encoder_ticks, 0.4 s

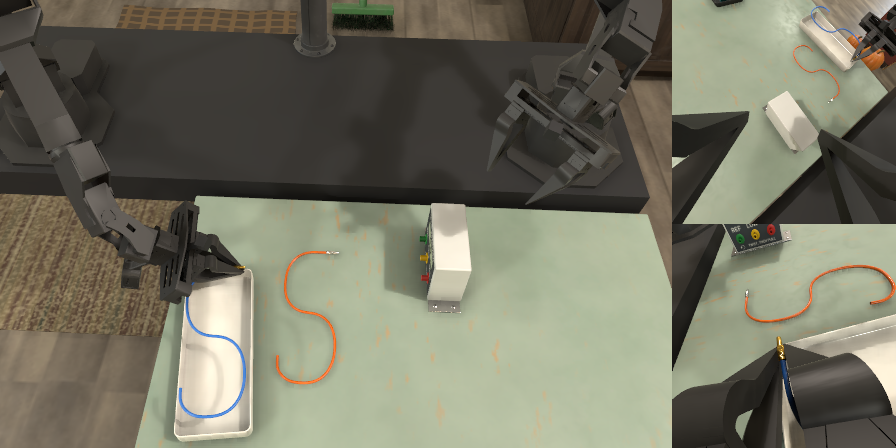R joints 36 27 105 67 44 71, 377 -78 866, -8 73 -68, 99 11 -1, 3. L joints 20 -28 128 24 51 142, 326 303 1039, 36 -47 -81, -75 -66 6, 66. Camera 835 97 1626, -59 -3 -81, -5 100 0
2457,2351,3239,2814,2550,2851,3,2276,1725,3502,2324,2633,3668,66

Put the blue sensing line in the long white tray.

2437,2400,3190,2778,2621,2927,0,2276,1725,3502,2324,2633,3668,66
